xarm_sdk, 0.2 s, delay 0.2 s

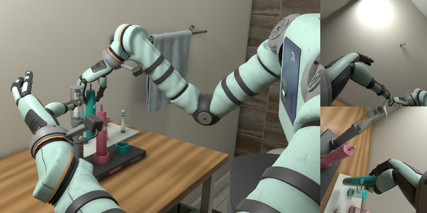R 565 -265 172, 20 -27 -94, 82 58 1, 21, tips 13 21 104, 18 55 106, 4 55 106. L 508 91 293, 4 -98 17, -89 -11 -44, 81, tips 13 10 103, 18 -89 104, 3 -89 105. Camera 212 715 482, 15 -94 -30, -98 -17 5
right.set_servo_cartesian([564.7, -264.6, 171.9, 179.5, 19.3, 125.1])
right.set_gripper_position(221)
right.move_thumb(13.0, 21.1, 104.4)
right.move_index(18.4, 54.8, 105.6)
right.move_middle(3.7, 54.6, 105.5)
left.set_servo_cartesian([507.9, 91.2, 292.9, -68.6, -62.1, 163.1])
left.set_gripper_position(850)
left.move_thumb(12.7, 10.2, 103.3)
left.move_index(17.8, -89.0, 104.3)
left.move_middle(3.4, -89.4, 105.3)

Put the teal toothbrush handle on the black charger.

right.set_servo_cartesian([484.2, -264.2, 171.8, 180.3, 18.1, 111.7])
right.set_gripper_position(66)
right.move_thumb(14.5, 36.4, 100.5)
right.move_index(17.5, 44.4, 102.5)
right.move_middle(3.3, 49.8, 103.7)
left.set_servo_cartesian([507.8, 91.1, 292.7, -68.6, -62.1, 163.2])
